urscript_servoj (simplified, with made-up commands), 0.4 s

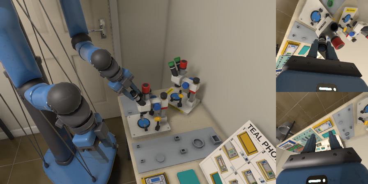R joints 35 -4 126 11 -106 -31, 396 -391 299, 32 0 -95, 0 100 0, 44. L joints -54 10 98 -30 -97 7, 433 -80 265, 48 18 -86, 53 72 45, 28. Torso joints 828. Base. Camera 543 -684 801, -11 75 -65, 99 14 -1
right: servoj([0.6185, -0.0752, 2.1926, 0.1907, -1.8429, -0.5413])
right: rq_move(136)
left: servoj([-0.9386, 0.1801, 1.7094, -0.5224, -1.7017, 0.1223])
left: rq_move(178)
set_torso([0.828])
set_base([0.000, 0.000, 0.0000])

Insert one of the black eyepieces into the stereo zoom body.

right: servoj([0.6194, -0.0751, 2.1923, 0.1912, -1.8427, -0.5420])
left: servoj([-0.9290, 0.1690, 1.7024, -0.5195, -1.6816, 0.1231])
left: rq_move(255)
set_base([0.000, 0.000, 0.0001])
